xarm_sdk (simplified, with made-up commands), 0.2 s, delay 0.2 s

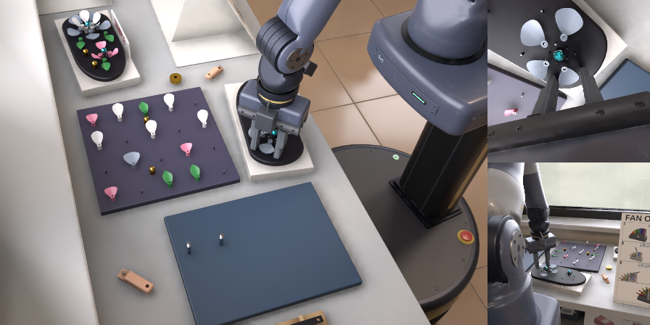R 464 33 48, 4 3 -100, -62 79 0, 34. Base. Camera 863 580 815, -35 -53 -77, -88 47 7
arm.set_servo_cartesian([464.4, 33.2, 48.3, -179.9, 2.8, -142.0])
arm.set_gripper_position(264)
base.move(0.0, 0.0, 0.0)

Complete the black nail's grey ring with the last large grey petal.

arm.set_servo_cartesian([464.3, 32.8, 59.1, -179.9, 2.9, -142.0])
base.move(0.1, 0.2, 0.0)
